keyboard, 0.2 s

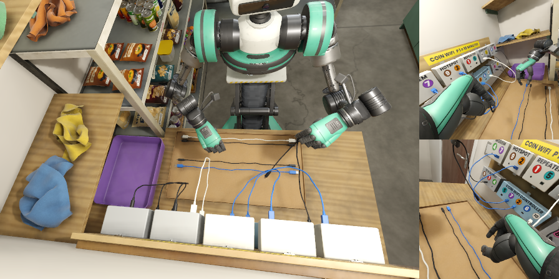R -67 823 348, 25 97 -2, 43 -12 -90, 10, tips 15 29 124, 15 64 126, 7 43 74, -10 40 66, -22 39 60. L 194 685 304, -51 86 9, 70 35 62, 0, tips 6 -49 121, 18 -42 122, 6 -45 63, -10 -43 56, -22 -42 51. Base. Camera 1034, -13 90 41, 99 14 0

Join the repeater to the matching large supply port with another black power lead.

R> d26 r7 s25 k8 l1 x1 thumb -1 -3 2 index -1 5 2 middle -1 0 1 ring 0 0 1
